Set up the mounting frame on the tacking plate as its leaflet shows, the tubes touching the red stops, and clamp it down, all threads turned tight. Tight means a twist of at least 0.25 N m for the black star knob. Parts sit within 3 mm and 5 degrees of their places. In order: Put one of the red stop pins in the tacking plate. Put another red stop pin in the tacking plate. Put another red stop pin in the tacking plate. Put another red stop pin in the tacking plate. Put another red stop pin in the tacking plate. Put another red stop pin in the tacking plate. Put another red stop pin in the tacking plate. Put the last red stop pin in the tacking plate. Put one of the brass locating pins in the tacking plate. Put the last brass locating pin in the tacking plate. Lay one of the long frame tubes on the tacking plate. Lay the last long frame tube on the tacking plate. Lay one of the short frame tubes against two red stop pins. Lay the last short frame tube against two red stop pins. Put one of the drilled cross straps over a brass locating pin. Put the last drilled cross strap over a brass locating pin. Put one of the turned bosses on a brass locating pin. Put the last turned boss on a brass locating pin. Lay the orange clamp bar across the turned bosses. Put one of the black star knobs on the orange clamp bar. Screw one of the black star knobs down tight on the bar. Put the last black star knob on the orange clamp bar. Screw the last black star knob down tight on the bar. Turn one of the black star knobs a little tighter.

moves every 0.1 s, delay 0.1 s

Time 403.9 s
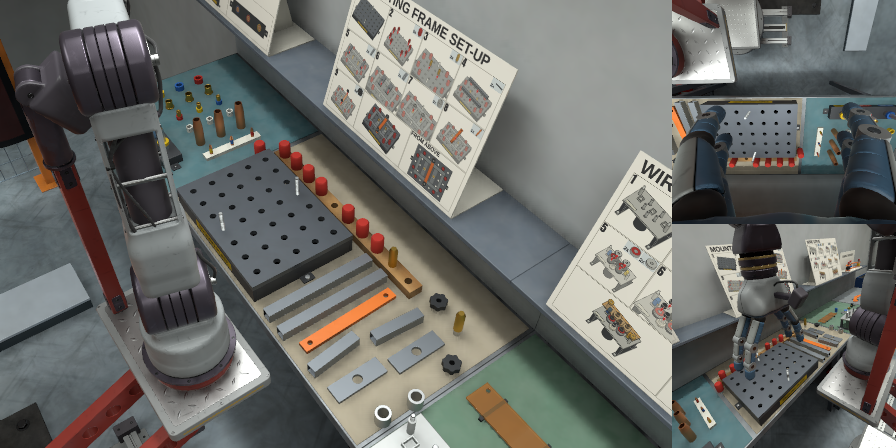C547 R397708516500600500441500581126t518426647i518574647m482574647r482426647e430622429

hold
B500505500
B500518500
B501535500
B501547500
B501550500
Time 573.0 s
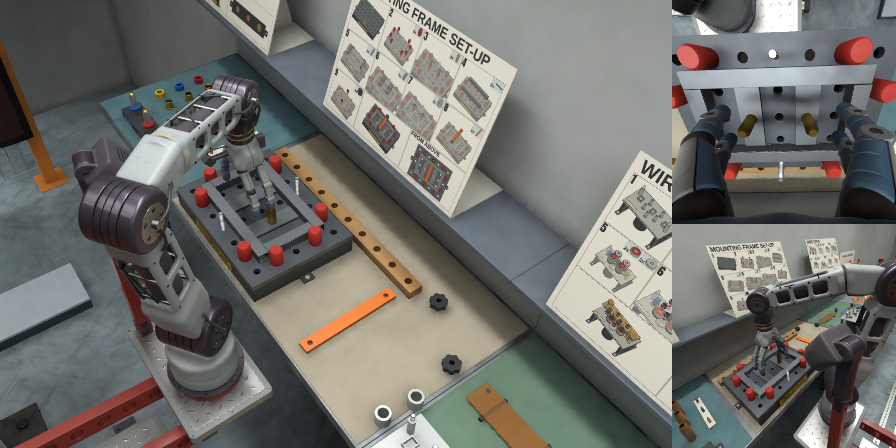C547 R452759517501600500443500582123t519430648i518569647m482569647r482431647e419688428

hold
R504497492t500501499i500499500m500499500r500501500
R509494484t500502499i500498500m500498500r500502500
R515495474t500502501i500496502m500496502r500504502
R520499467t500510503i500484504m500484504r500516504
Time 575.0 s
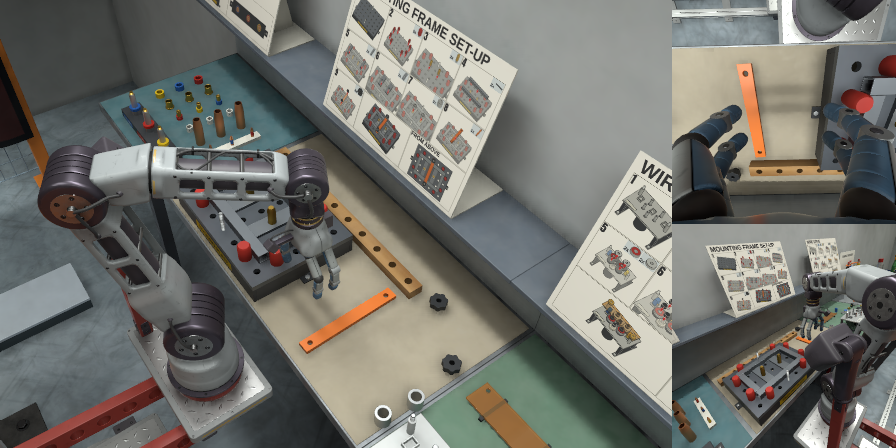C547 R490758456500600501442499582089t519446647i518551647m482554647r482447647e396691447

R524500463t500507500i500495500m500495500r500505500
R524500463499499499500t500508500i500495500m500495500r500505500
R523501463t500508500i500495500m500495500r500505500
R523501462t500506500i500495500m500495500r500505500
R523500462t500501500i500495500m500495500r500505500
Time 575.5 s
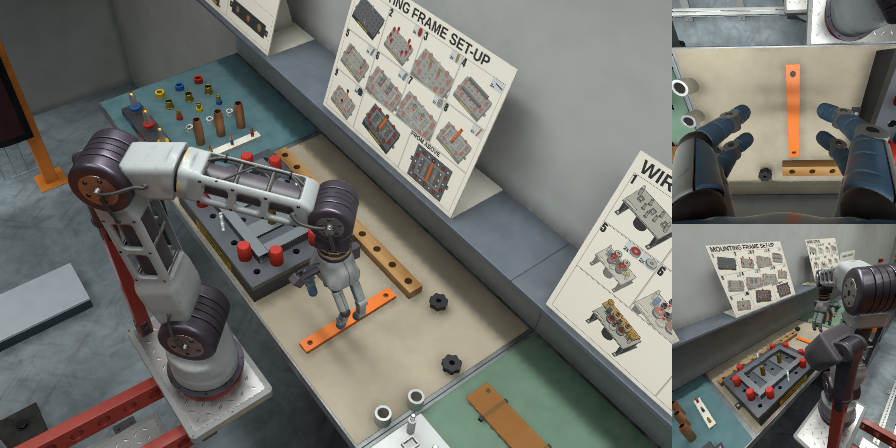C547 R503758436501600500442500581072t519456647i518544647m482547647r482454647e409687453

R523500463t500502500i500495500m500495500r500505500
R523500463t500504500i500495500m500495500r500505500
R523501463i500495500m500495500r500505500
R523501463500500500500t500505500i500495500m500495500r500505500
R523502464t500505500i500495500m500495500r500505500
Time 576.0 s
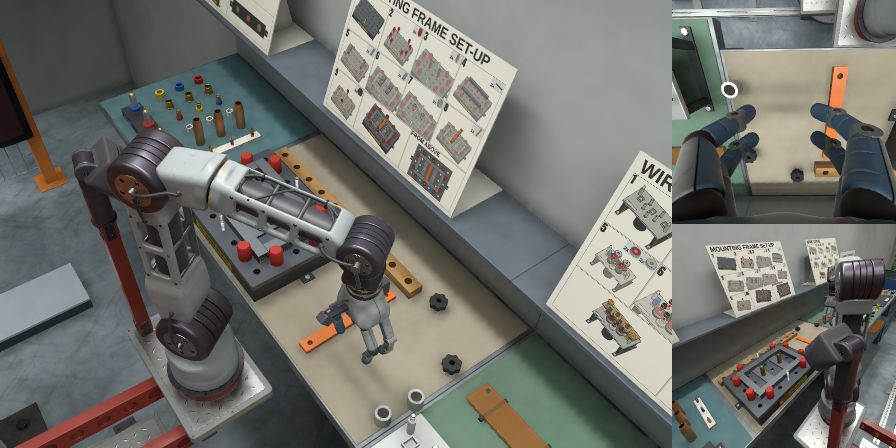C547 R515758416501600500442500581059t519462647i518537647m482540647r482461647e427686450

R521503465t500505500i500495500m500495500r500505500
R518508470t500505500i500495500m500495500r500505500
R515515476t500505500m500495500r500505500
R511527483t500503499i500497499
R507536489t500508498i500489498m500489498r500511498
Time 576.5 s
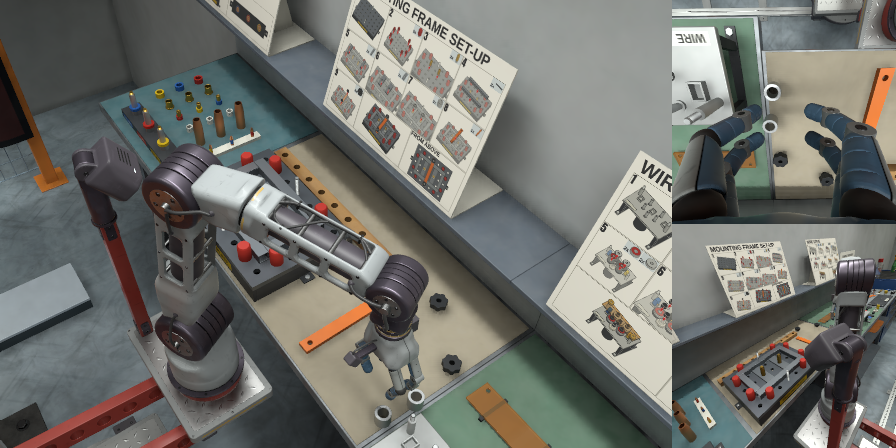C547 R526762400501600501442500581045t519469647i518530647m482532647r482468647e442687442

R503536495t500501500i500499500m500498500r500502500
R501529498t500499501i500502501r500499500
R500517500
hold
hold
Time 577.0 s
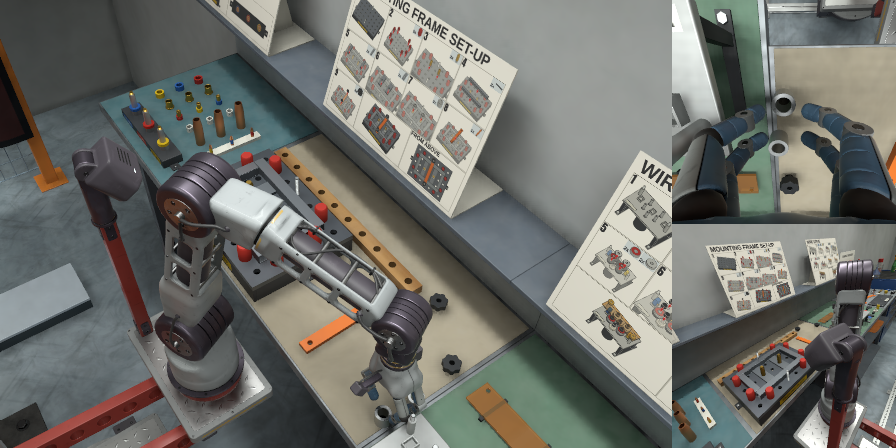C547 R528777397501600500442500581040t519472647i518528647m482529647r482472646e447688439

hold
R500505500
R500511500499499500500
R500515500
R500515500500500500500
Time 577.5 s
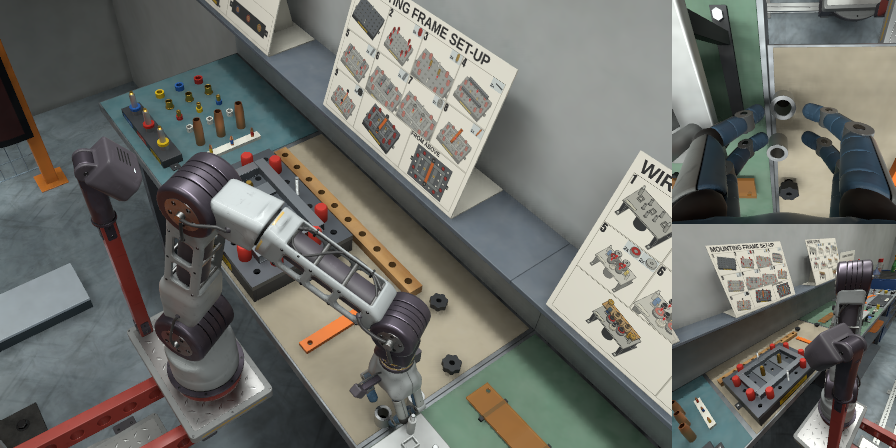C547 R528780397501600499441501581041t519472647i518529647m482529647r482473646e447688439

R501513499
R501512498t500502500i500498500m500498500r500501501
Rt500506500i500494500m500495500r500505500
Rt500500499i500491500m500491500r500509500
Rt500497500i500489500m500489500r500510500
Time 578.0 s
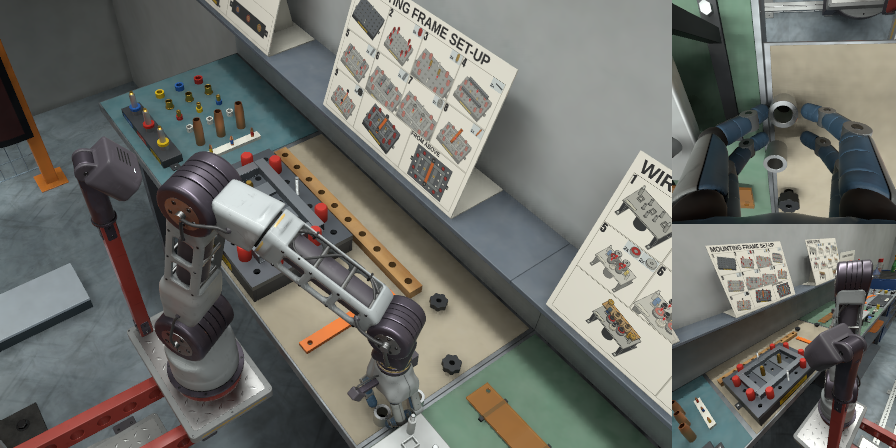C547 R528784397502600497442503581032t519478647i518526647m482526647r482475647e447688440

Rt500505498i500494498m500495498r500505498
Rt500516495i500483493m500484493r500516493
Rt500524490i500471486m500475487r500526487
Rt500524489i500465483m500474487r500526487
Rt500526488i500462481m500482491r500518491
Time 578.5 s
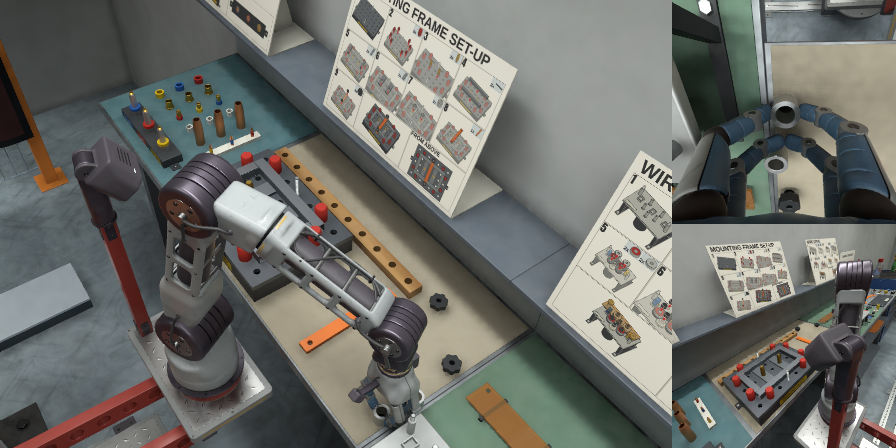C547 R528784397502600498441502581026t519481646i518523647m482506640r482495640e448688439

R501501499
hold
hold
R501490499
R501477500
R499461503
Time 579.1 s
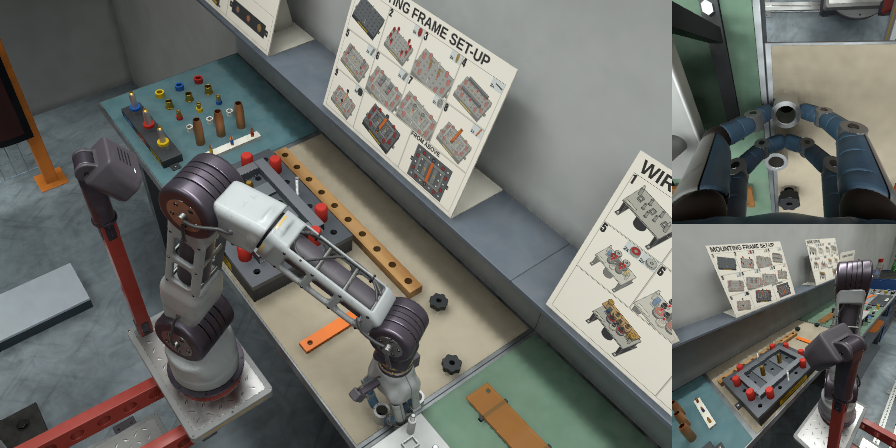C547 R528782397501600499441502581025t519482646i518523647m482505640r482495640e448688439

R495455510
R487461524
R480473538
R476484546
R474492548
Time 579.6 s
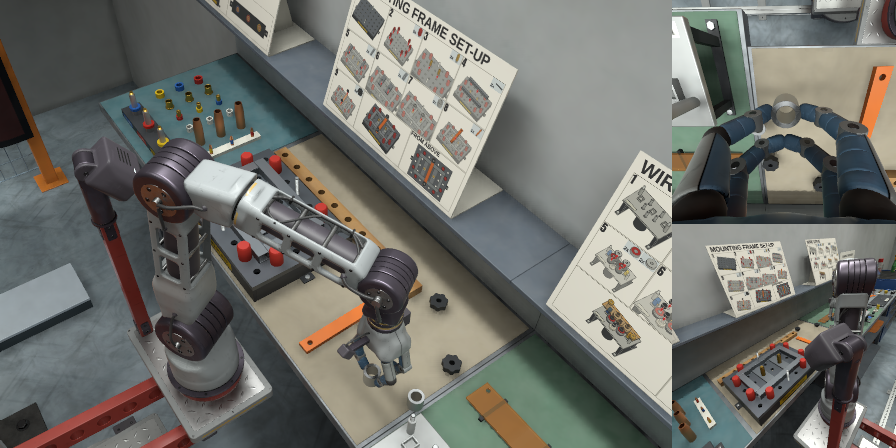C547 R521764409501600499441501581025t519482646i518523647m482505640r482495640e437686445

R474496549
R474496549
R474495549
R474495549
R474495549
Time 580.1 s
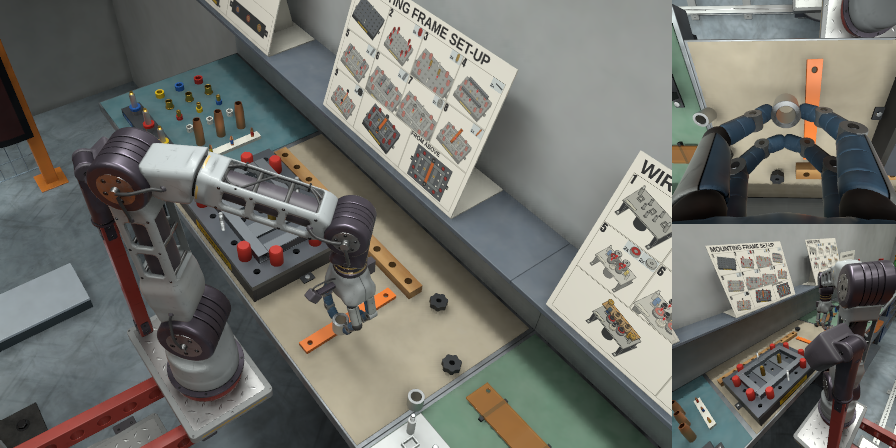C547 R507761435501600499441502581025t519482646i518523647m482505640r482495640e416686452

R475495549
R474495549
R474496549
R474496549
R475495549
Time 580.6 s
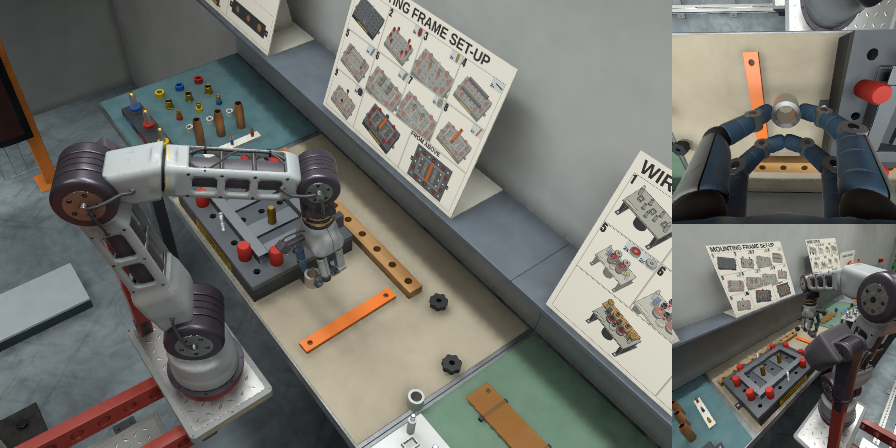C547 R493758460501600499441502581025t519482646i518523647m482505640r482495640e400689446

R475495549
R475495549
R475495550
R475495550
R475496550
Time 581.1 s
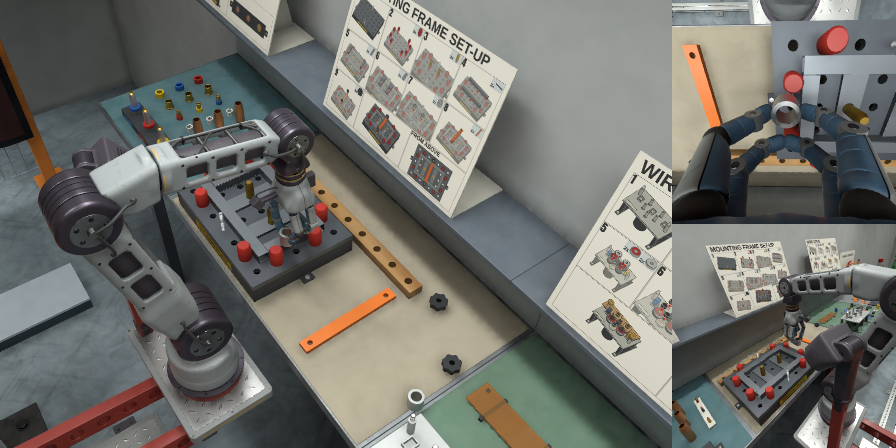C547 R479756486501600499441502581025t519482646i518523647m482505640r482495640e400691432

R475496550
R475495550
R475495550
R475495551
R475495550
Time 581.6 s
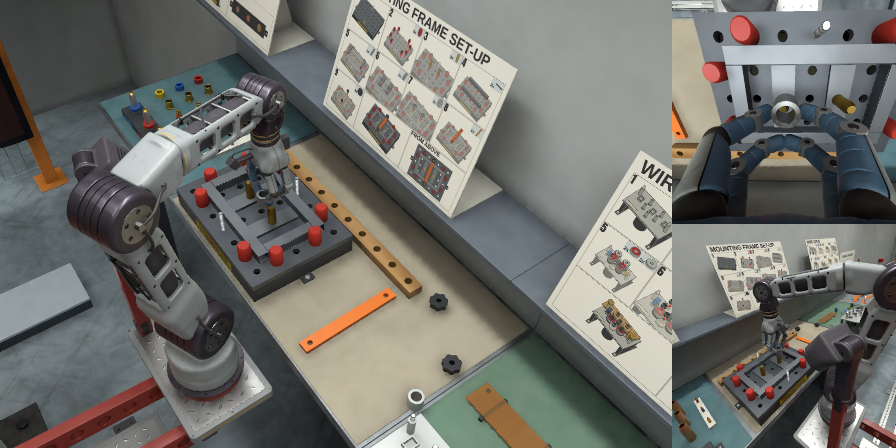C547 R465754512501600499441501581025t519482646i518523647m482505640r482495640e414688430

R478497544t499524489
R482500536
R489506523
R494511512
R498509505
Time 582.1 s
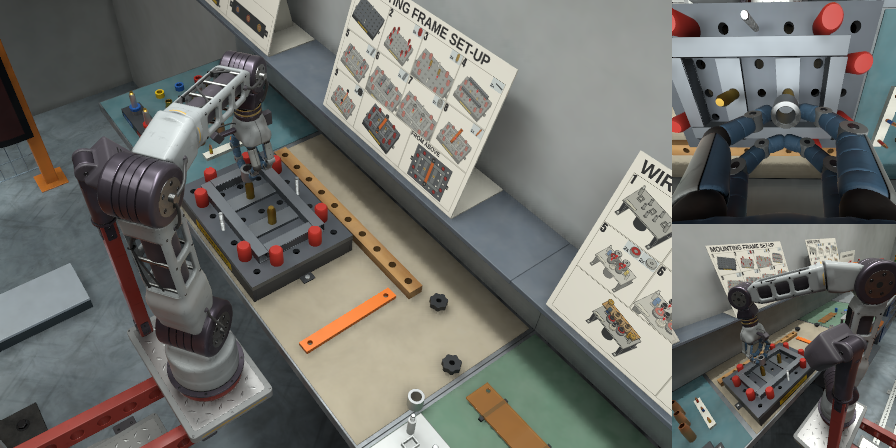C547 R455754530501600500441501581025t518482646i518523647m482505640r482495640e424686440

hold
R500500500501500500500
hold
hold
R501502500499500500500
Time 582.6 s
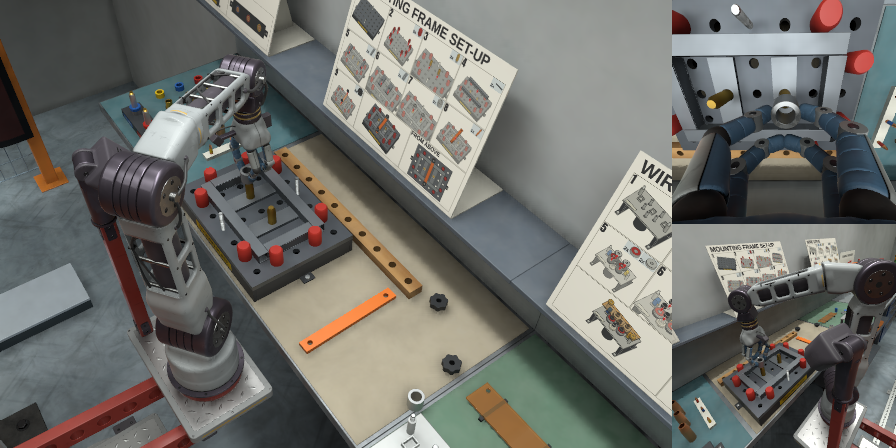C547 R455756531501600500441500581025t518482646i518523647m482505640r482495640e424686441

R501505500
R500509500499500501500
R500513499
R500519500
R500522500
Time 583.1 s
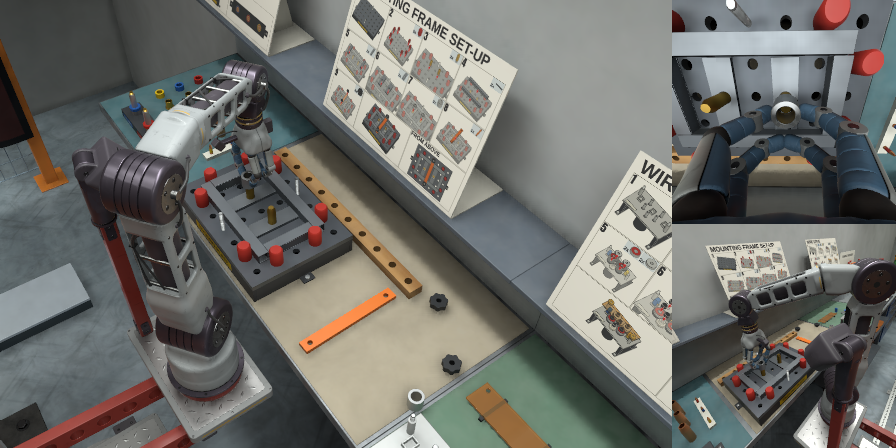C547 R455761530500600499441501581025t518482646i518523647m482505640r482495640e424686442

R500522500
R500517500
R500509500
hold
hold
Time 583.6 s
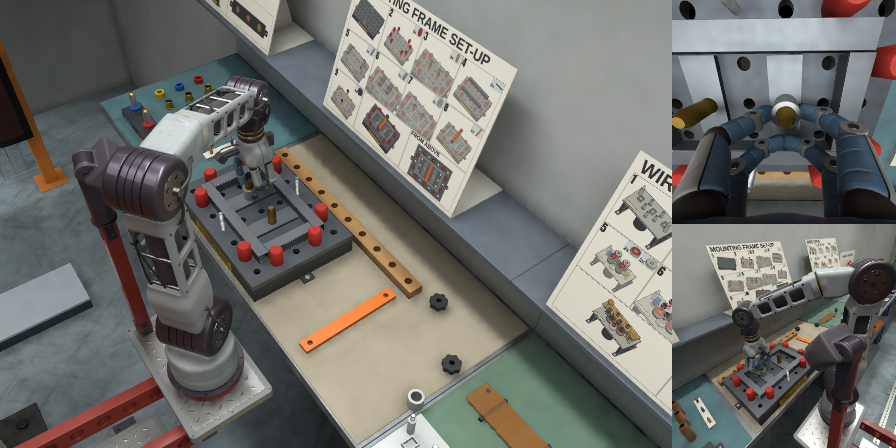C547 R455769531500600499441501581025t518482646i518523647m482505640r482495640e425686443

R500500500t501519493i499470488m500487494r500513494
Rt500507498i500489497m500496498r500505498
Rt499500500i500500501m500500499r500500499
Rt499500500i500501500m500501500r500499500
Rt500499500
Rt500499499i500500499m500501500r500499500
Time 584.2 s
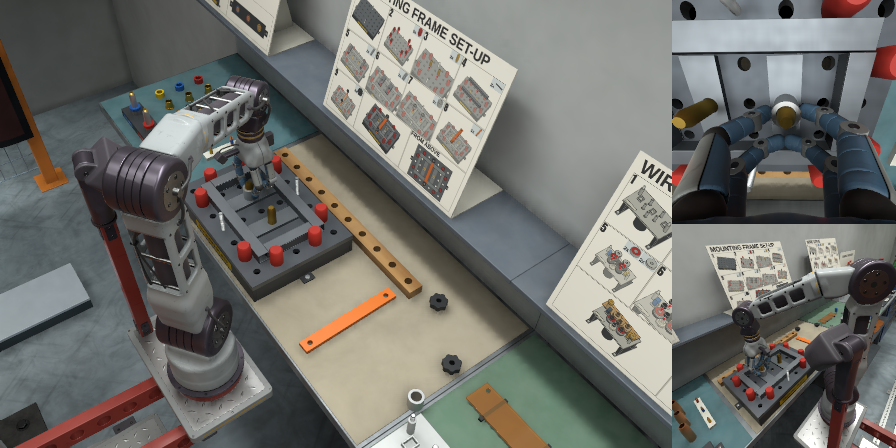C547 R455769530500600499441501581030t517480647i518526647m482507641r482493641e425686443

Rt500497499i500502499m500502500r500498500
Rt501493499i500506499m500511502r500489502
Rt501493500i500507500m500516504r500484504
Ri500504500m500515504r500484504
Ri500501500m500511503r500489503
Ri500498500m500506502r500493502
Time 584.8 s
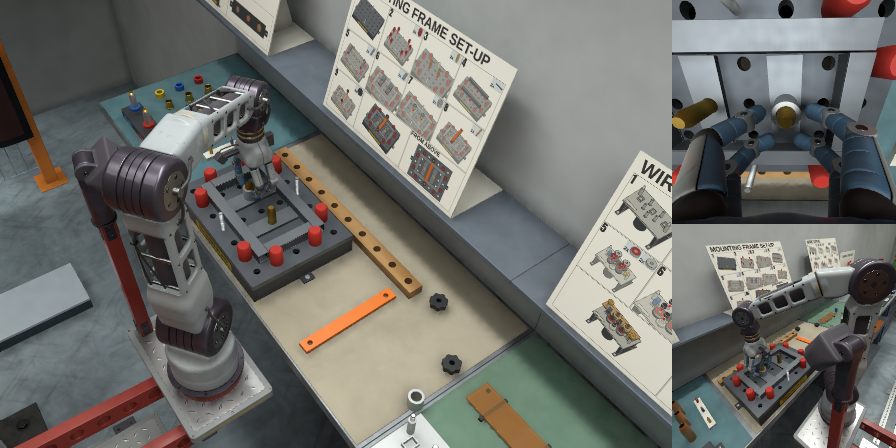C547 R455769530500600499441501581043t518472646i518531646m482521645r482479645e425686443

R500498500i500497500m500504501
R500489500
R501477498
R505468491499502499500r500499500
R511466482499505499500
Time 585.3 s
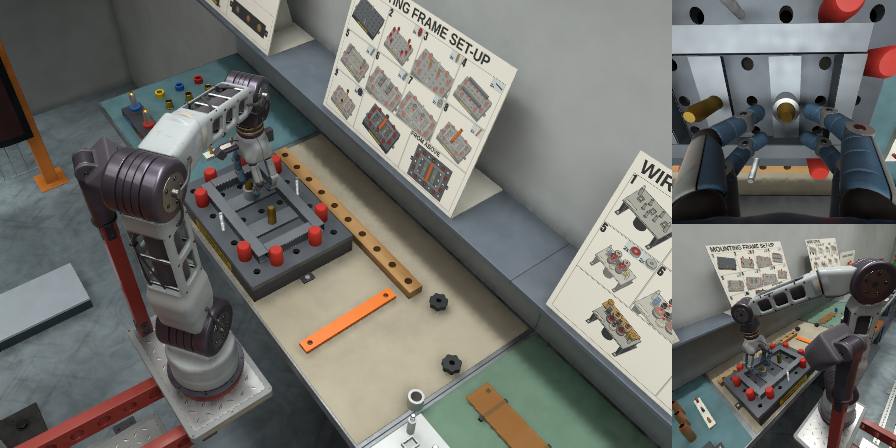C547 R455764530500600499441501581041t518472646i518529646m482528646r482472646e424686442

R519477470499510499500
R526492460499515499500
R529502454498517498500
R530506453498517498500
R530507453498516497500
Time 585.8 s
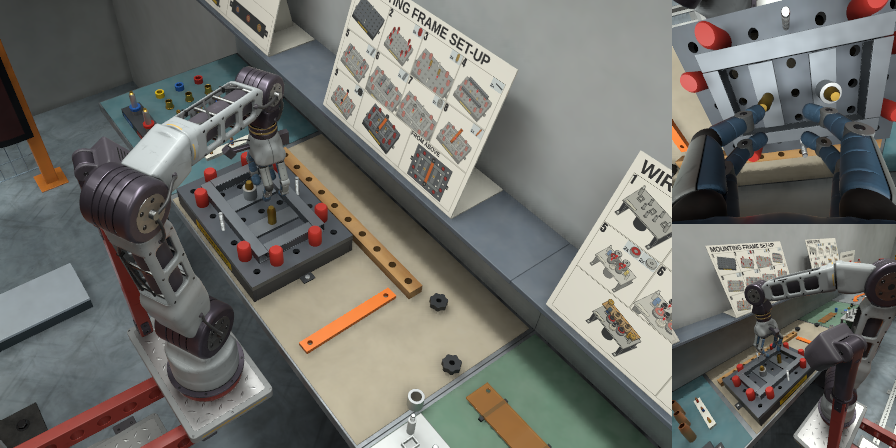C547 R466755513501600498458503591041t518472646i518529646m482528646r482472646e417688433

R531508453498516497500
R530508453498516497500
R530508453498516497500
R530507453498516497500
R531507453498516497500
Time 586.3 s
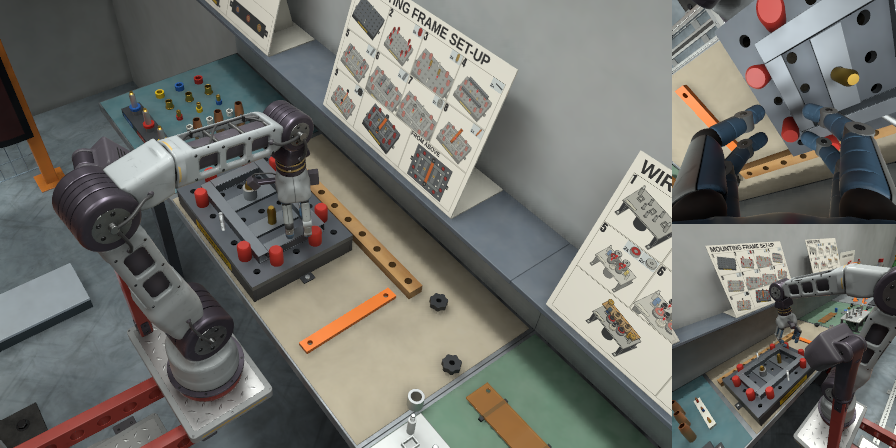C547 R482759489504600495487506599041t518472646i518529646m482528646r482472646e406689433

R531507453498516497500
R531508453498516497500
R530508453498516497500
R531507453498516496500
R531507453498517496500
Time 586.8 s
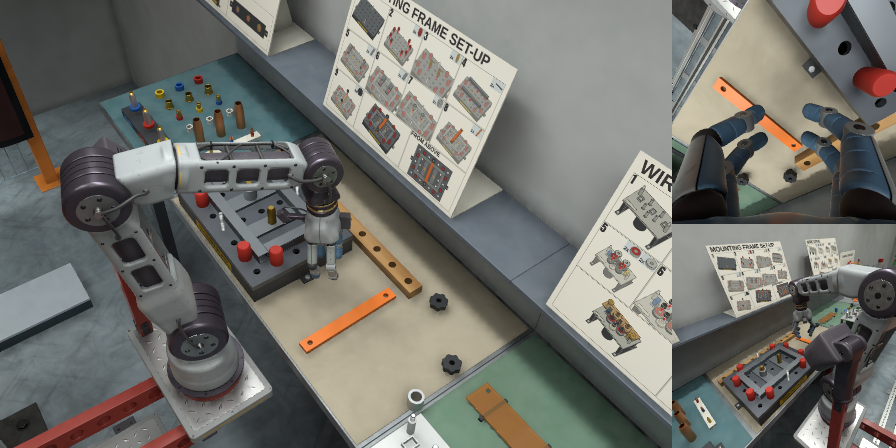C547 R499763464506599492516507598041t518472646i518529646m482528646r482472646e405688444

R531508453499516497500m500501500
R531508453499516496500
R532507453498516496500
R531507453498516496500
R531508453499516496500
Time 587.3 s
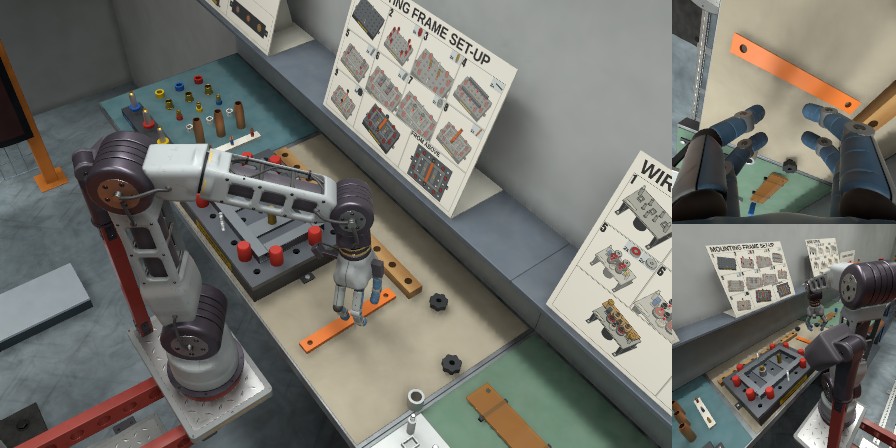C547 R516766439509599488545506589041t518472646i518529646m482529646r482472646e417686450

R531508452499516496500
R532508452499516496500
R532507453499516496500
R531507454499516496500
R528508460499514496500
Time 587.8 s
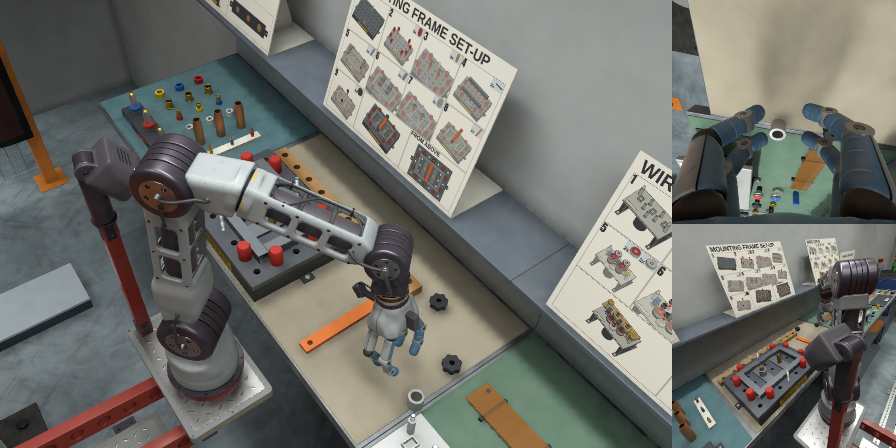C547 R532770414511598485569503572041t518472646i518529646m482529646r482472646e436686447

R523509467500511496500
R515512479500507497500
R507514489
R503510497499501500500
hold
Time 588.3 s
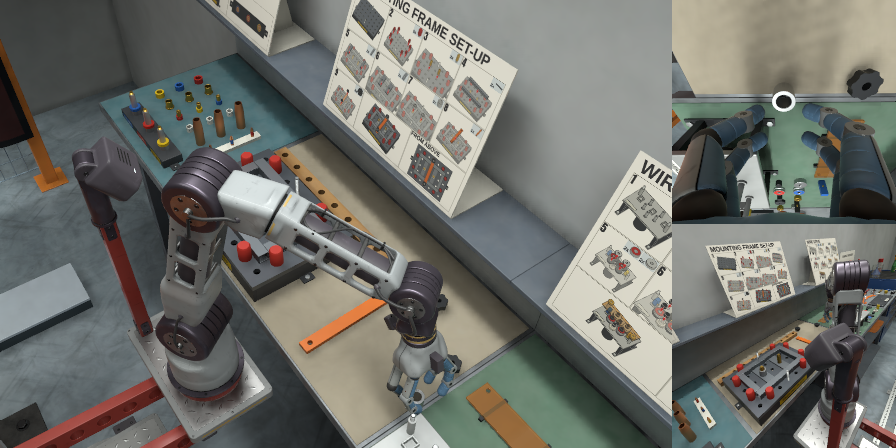C547 R542775399513598484581499559041t518472646i518529646m482529646r482472646e449688442

hold
hold
R500509500
R500517500
R500519500
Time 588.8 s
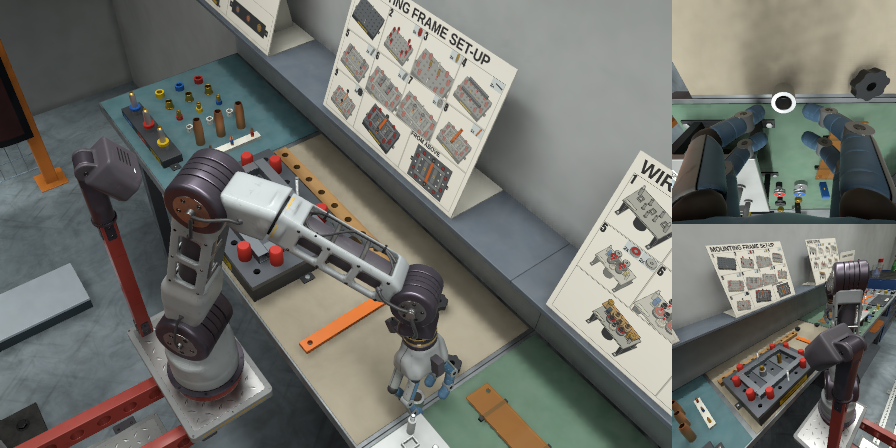C547 R543777399513598483581500559041t518472646i518529646m482529646r482472646e449688442

R500515500
R500509500
hold
hold
Rt500501500i500499500m500499500r500501500
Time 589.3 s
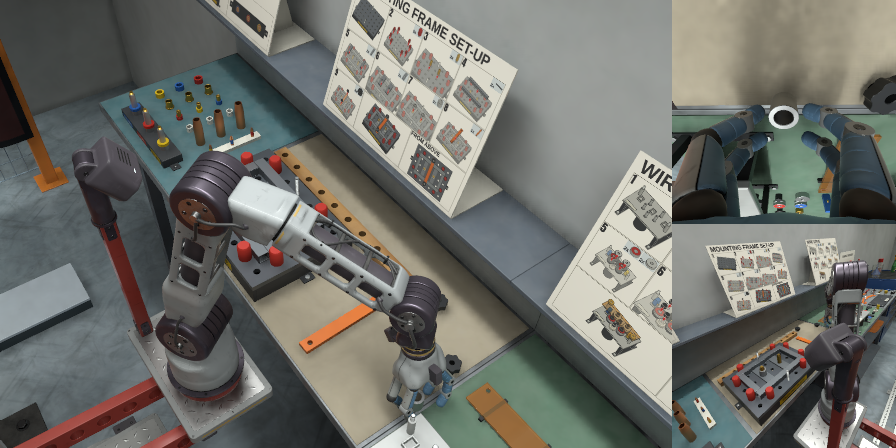C547 R543784399513598483581500559041t518472646i518529646m482529646r482472646e451689441

Rt500504500i500495500m500495500r500505500
Rt500507500i500492500m500492500r500508500
Rt500510500i500489500m500490500r500511500
Rt500502500i500499500m500498500r500501500
Rt500506498i500489497m500491497r500509497
Rt500515494i500476490m500479491r500521491
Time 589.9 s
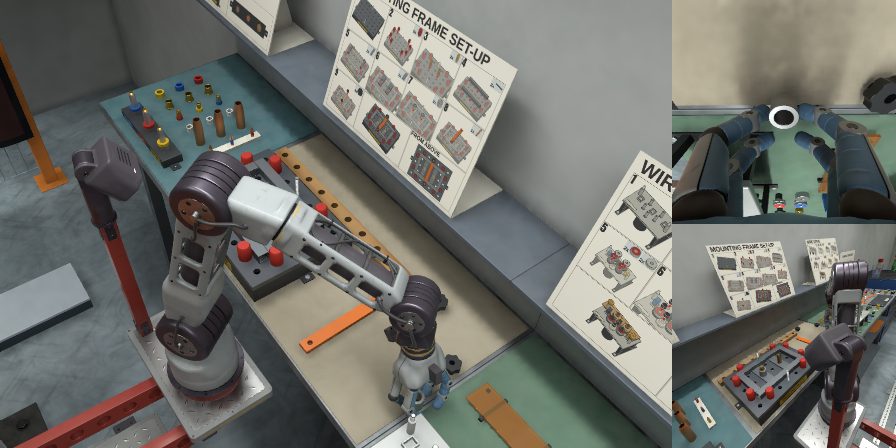C547 R543784399513598483581500559029t518478647i518523647m482521646r482480646e451689441

Rt500524489i500465482m500469484r500532483
Ri500467483m500477488r500523487
Rt500526489i500465483m500482491r500518491
hold
hold
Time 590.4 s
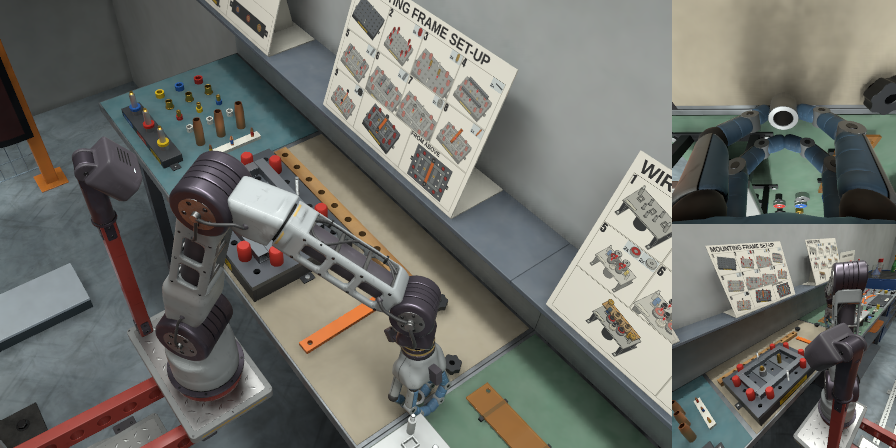C547 R543784399513598483581500559025t518479646i518521646m482505640r482495640e451689441

Ri500464482r500518490
R500499501
R496494506
R491489513
R483487525
R476487536
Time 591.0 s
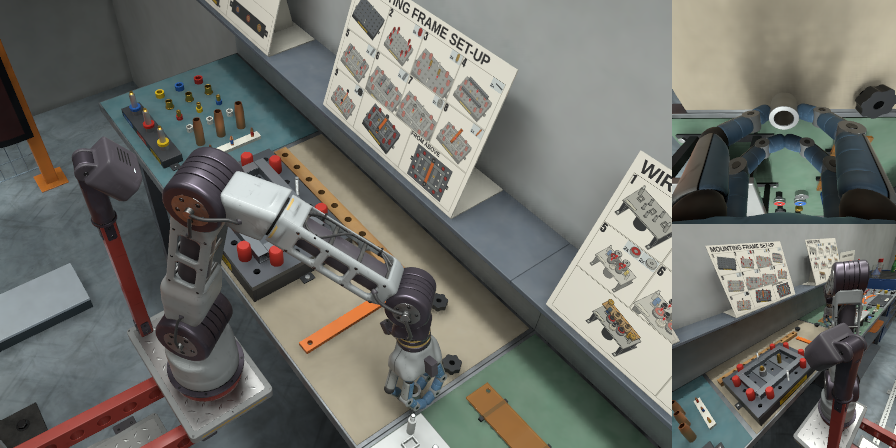C547 R540781403513598483581500559025t518480646i518521646m482506641r482495641e448688442

R471487543
R469487545
R469487545
R469486545
R469487545
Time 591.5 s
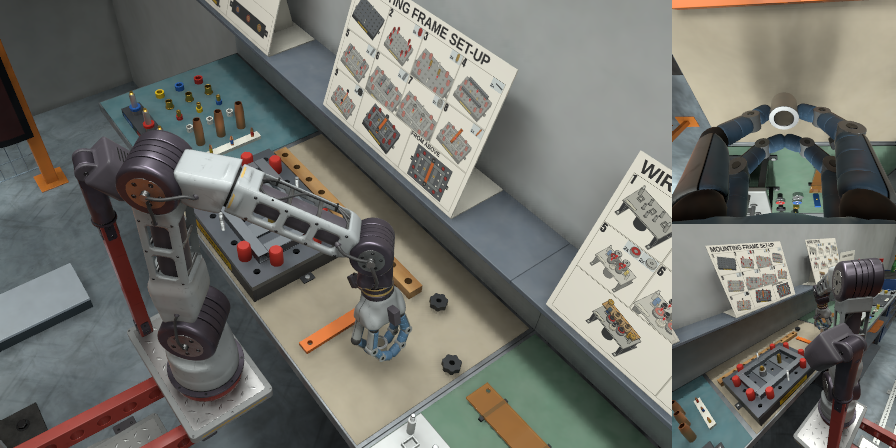C547 R524774426513598482581500559025t518480646i518521646m482506641r482495641e428686450

R468487545
R468487545
R469486545
R469487546
R469487546
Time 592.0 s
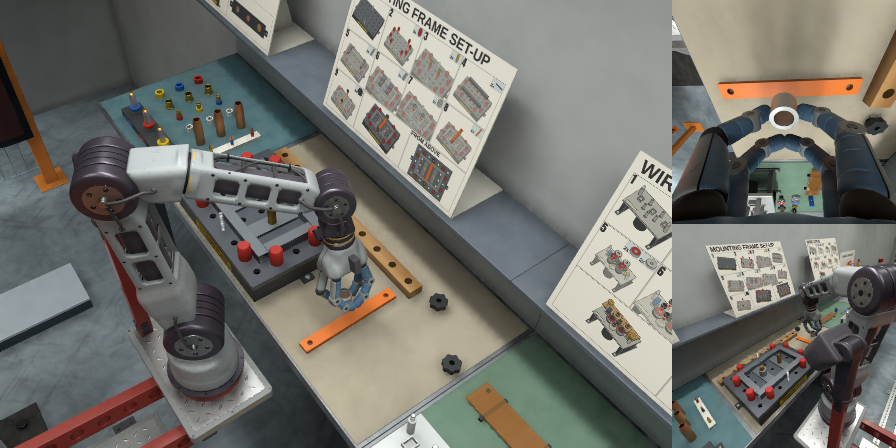C547 R507767449513598482581500559025t518480646i518521646m482506641r482495641e408688448

R469487545
R469486545
R470486546
R470487546
R469487546
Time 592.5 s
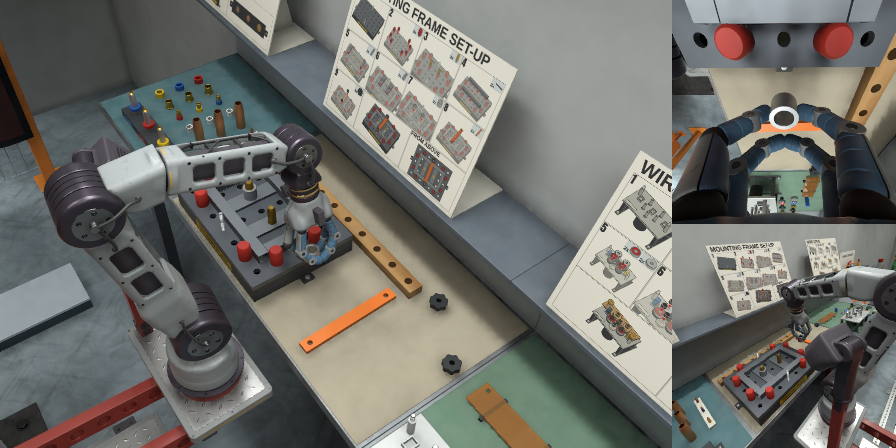C547 R490760473513598482581500559025t518480646i518521646m482506641r482495641e401690435

R469486546
R470486546
R470487545
R473490541
R478493534
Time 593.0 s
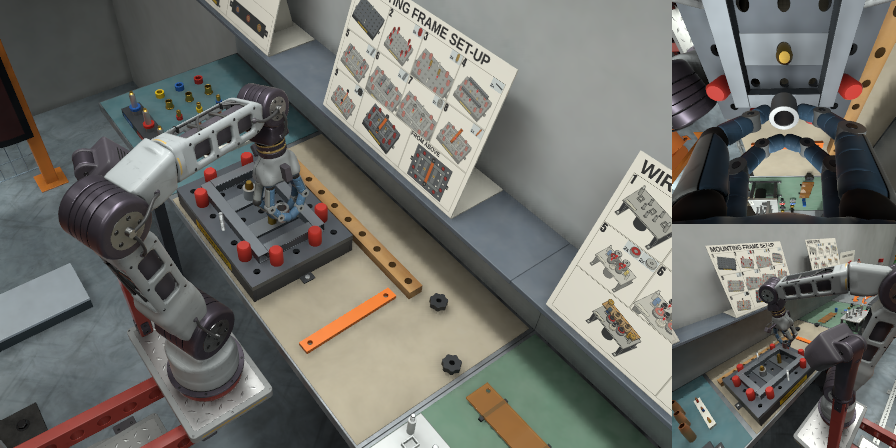C547 R473753496513598483581500559025t518480646i518521646m482506641r482495641e411689428

R486501522
R493509512
R497508505
R499503502501500500500
hold
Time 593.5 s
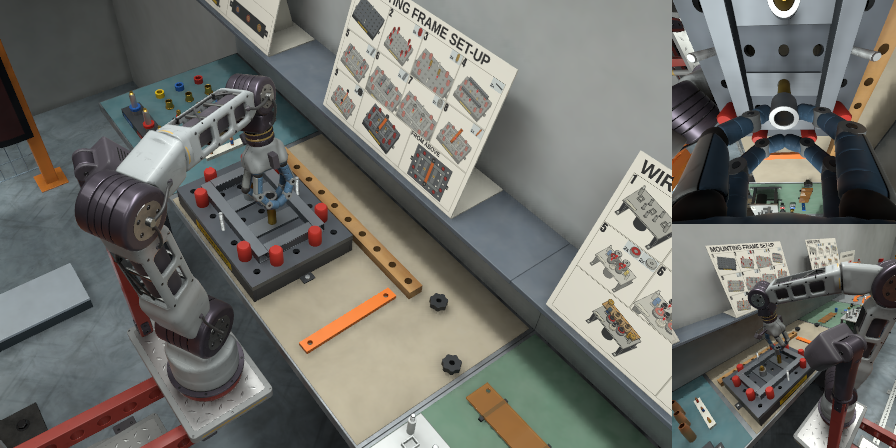C547 R467755505513598483581500559025t518480646i518521646m482506641r482495641e417688430

hold
R500503501
R500507501499500500500
R500510501
R500513500
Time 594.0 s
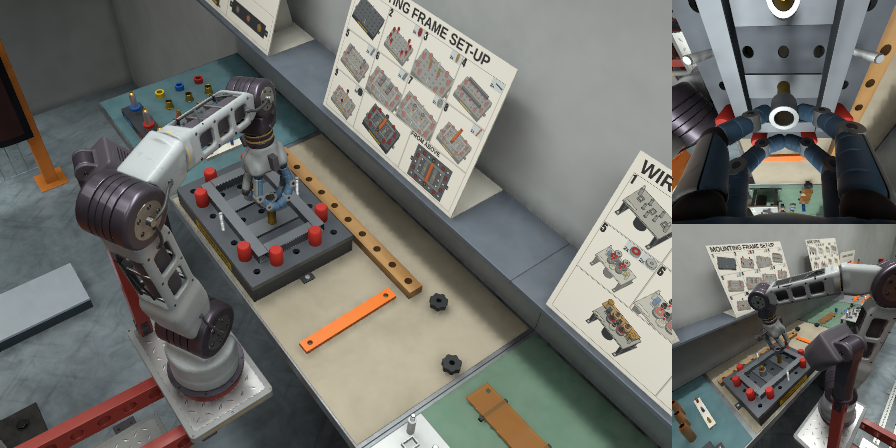C547 R467757505513598483581500559025t518480646i518521646m482506641r482495641e418688431

R500518500
R500523500
R500522500
R500517500
R500509500
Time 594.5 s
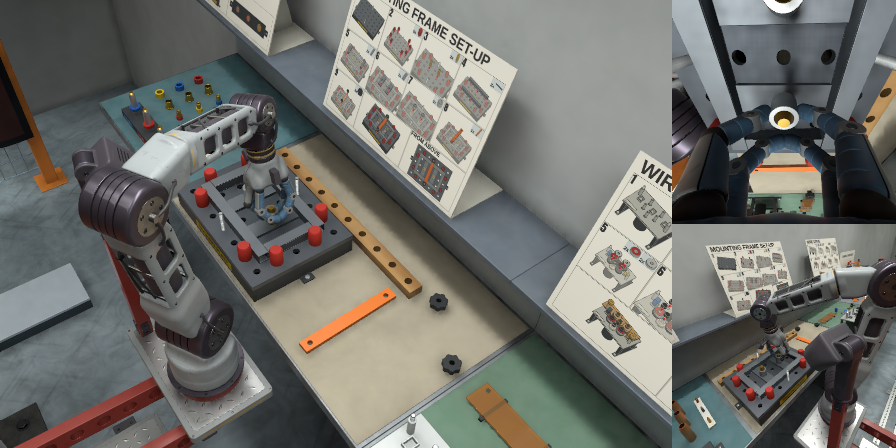C547 R467767505513598482581500559025t518480646i518521646m482506641r482495641e418688432

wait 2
Rt500513495i500480493m500491495r500509495
Rt500499500i500499500m500499500r500501500
Ri500501500m500501500r500499500
hold
Rt500500499
R500501500t500499500i500500499m500501500r500499500
Rt500495500i500504500m500505501r500495501
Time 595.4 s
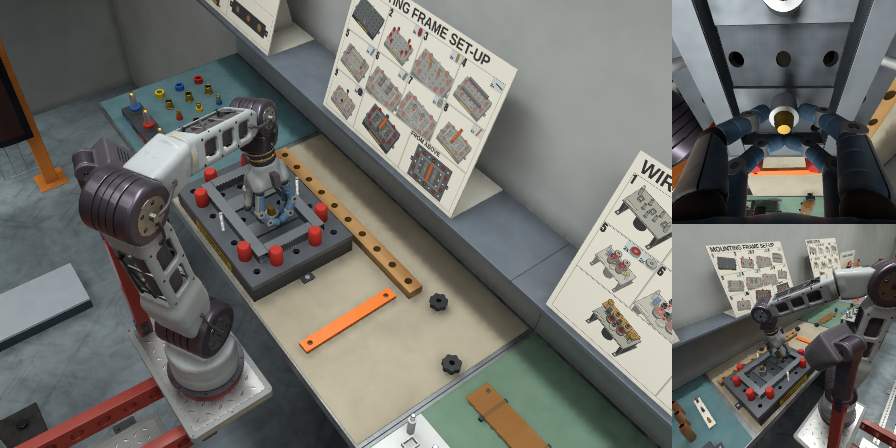C547 R467769505513598483581500559030t518478646i518523647m482508641r482493642e419688432

Rt500491500i500508500m500515503r500485503
Rt500493501m500517504r500483504
Rt500498500i500503500m500514503r500485503
Rt500502500i500499500m500508502r500491502
Rt500502500m500504501r500495501
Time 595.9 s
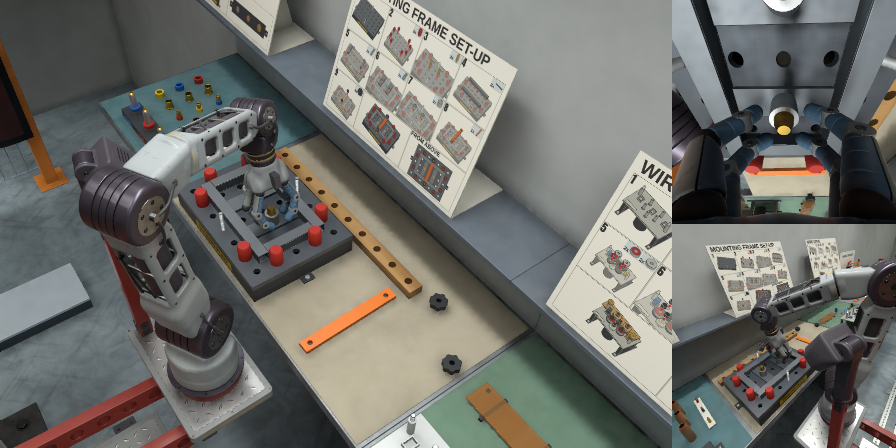C547 R467769505513598483581500559045t518469646i518530646m482524645r482477645e419688432

R500494499m500503501
R501483498
R503478495500498500500r500499500
R506480491500494501500
R510486487499490503500
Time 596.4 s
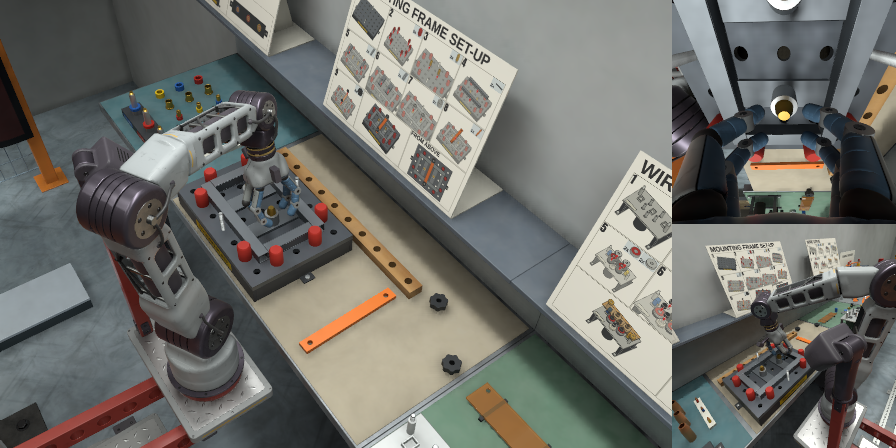C547 R468763504513598483580500560041t518471646i518529646m482528647r482472646e417688431

R512492484499486504500
R514497481500483504500
R515500479500481504500
R516502478500481504500
R517502477500482504500
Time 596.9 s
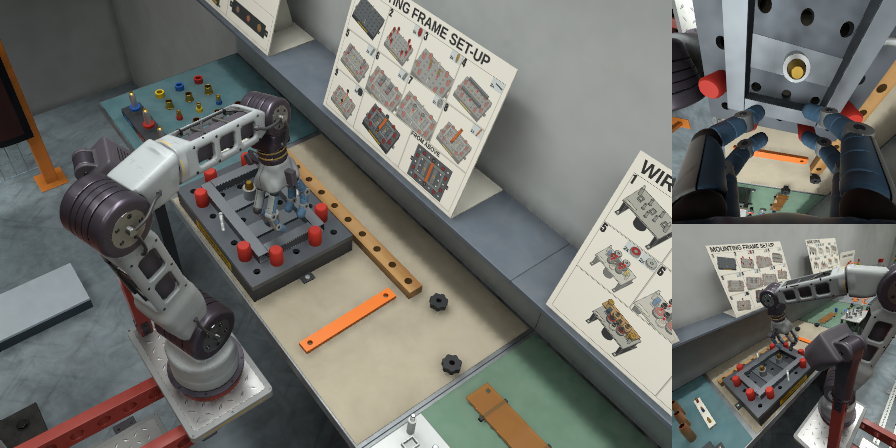C547 R475759495511598486561505579041t518471646i518529646m482528647r482472646e411689429

R517502477500482503500
R516502477500481503500
R516502477500481503500
R517502477500482503500
R517503478500482503500
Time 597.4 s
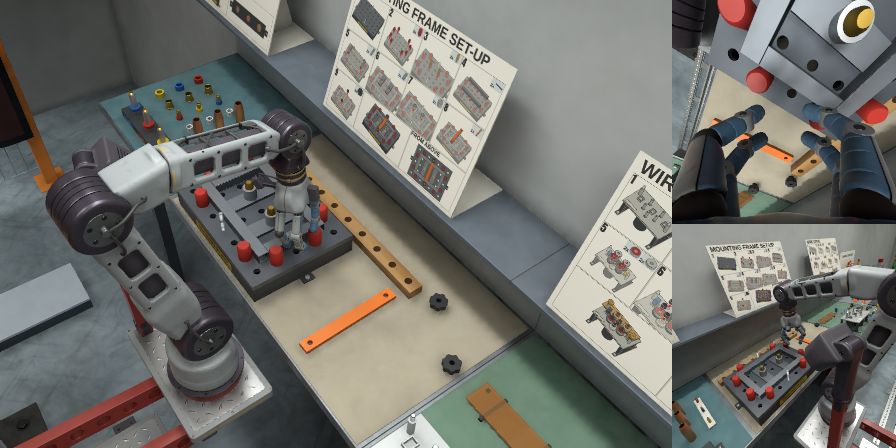C547 R484760483508599490531507595041t518471646i518529646m482528647r482472646e404690432

R517502478500481503500
R517502477501481502500t500501500i500498500m500497500r500502500
R516502477501481502500t500505499i500493498m500492498r500507498
R516503478500481502500t500501500i500498500m500498500r500502500
R517502478500481502500i500502501m500502501r500498501
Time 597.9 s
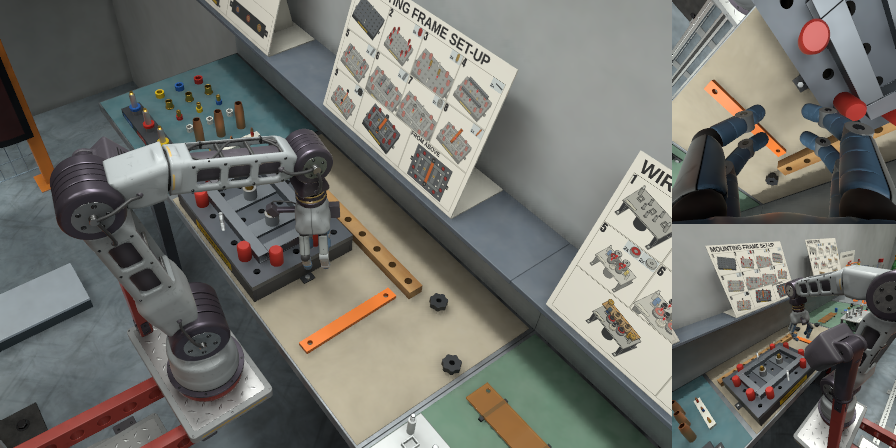C547 R493762471506600494497506600037t518473646i518526646m482525646r482474646e402689440

R517502477501482502500t500498501
R517502477501482502500m500503500
R516503478501481502500r500499500
R515505480501481502500
R514507482501482502500i500499500
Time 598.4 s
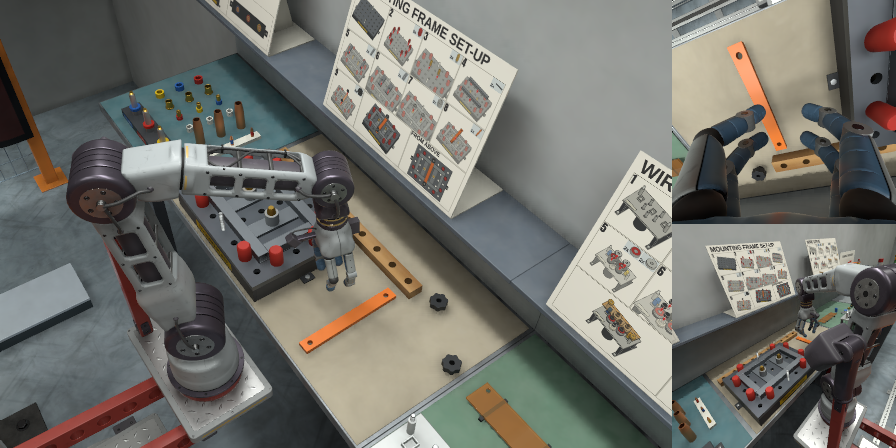C547 R502763459503600498464503593040t518472647i518528647m482527647r482472647e407688447

R512510484501482501500
R510517486501486500500
R508526489
R506530492500498500500
R503529496
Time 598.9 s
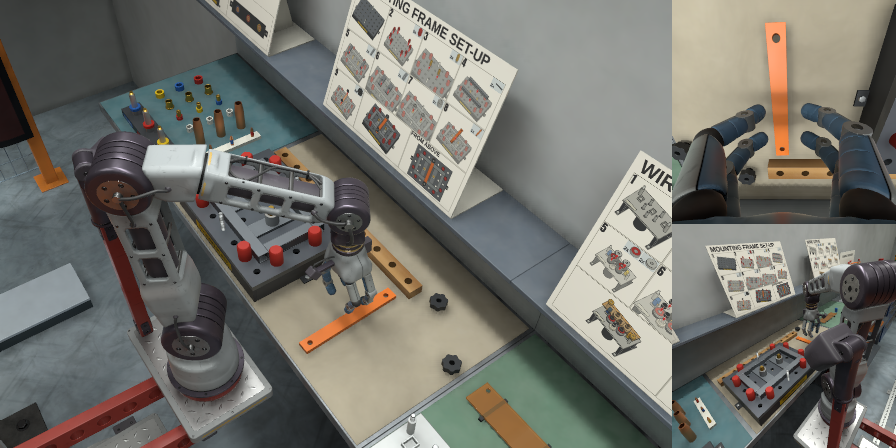C547 R508771451501600500441500581039t518472647i518527647m482528646r482472647e415686450

R501521499
R500510500
hold
hold
hold
R500508500
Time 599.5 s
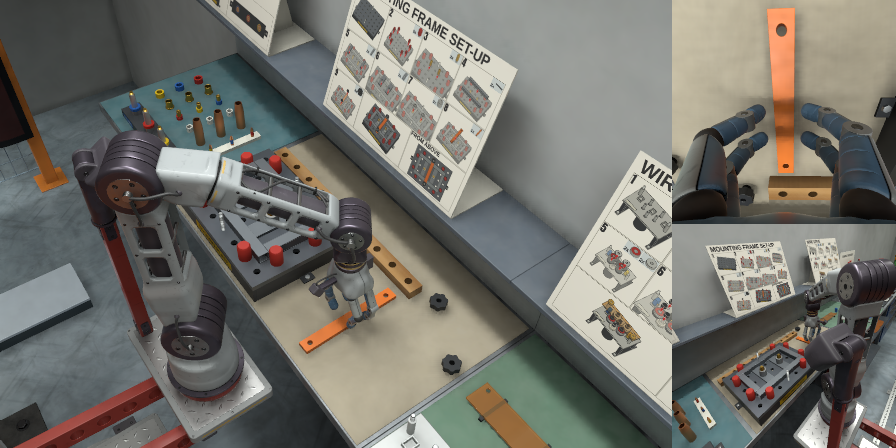C547 R509780450501600500440501580039t518472647i518527647m482528646r482472647e419686450

R500517500
R500520500
R499517500
R500510500
hold
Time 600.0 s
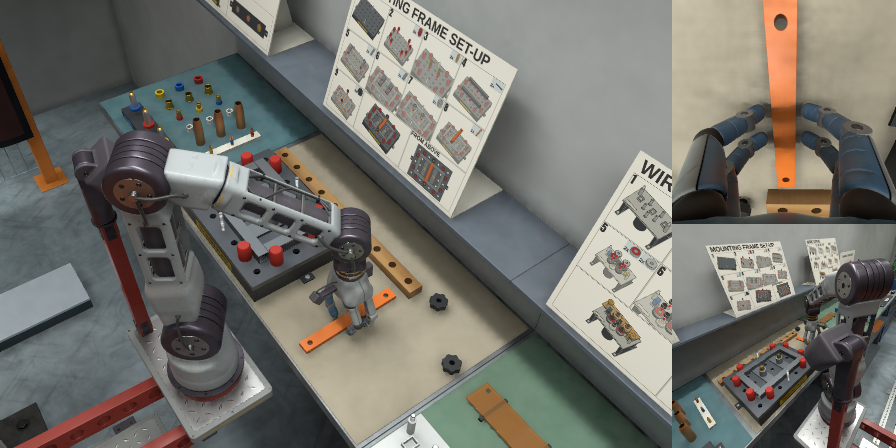C547 R509787450501600500440501580039t518472647i518527647m482528646r482472647e422686450

Rt500504500i500496500m500497500r500504500
R500503500t500505500m500495500r500505500
Rt500506500
Rt500506500i500495500m500496500r500505500
R500503500t500506500m500496500r500506500
